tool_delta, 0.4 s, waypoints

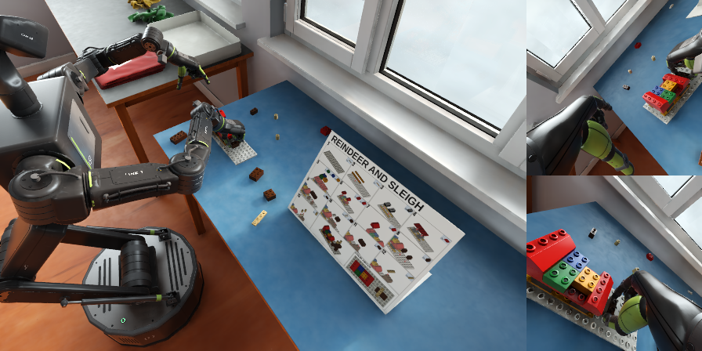R -131 850 914, 2 100 0, 84 -2 54, 15, tips 15 26 124, 15 67 125, 7 45 63, -10 43 56, -22 42 51. L -296 711 1109, 1 100 0, -96 1 -29, 72, tips 15 12 123, 15 -106 124, 6 -43 76, -10 -40 66, -21 -39 59. Base. Camera 875, -2 75 66, 100 2 0

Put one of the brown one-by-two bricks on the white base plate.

R499499501501500500485t500515496i502487496m500500500r500500500l500500500 L502488505500500498491t501491501i500511501m500500498r500500499l500500500 B500500500
